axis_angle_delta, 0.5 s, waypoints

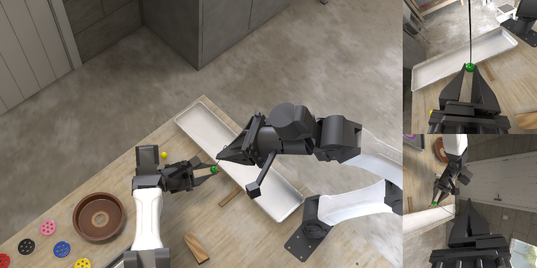R 288 -144 357, 80 32 -50, 46 20 86, 0. L 351 -197 126, -32 -81 -49, -77 52 -36, 19. Camera 5 257 1281, 33 -39 -86, -75 -66 1

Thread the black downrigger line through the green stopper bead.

right position: 3.9 -1.4 4.0; rotation: 0.23 0.24 -0.94 4.9; gripper: 0.0
left position: 0.8 -0.1 -0.5; rotation: 0.40 0.88 0.27 8.3; gripper: 0.9
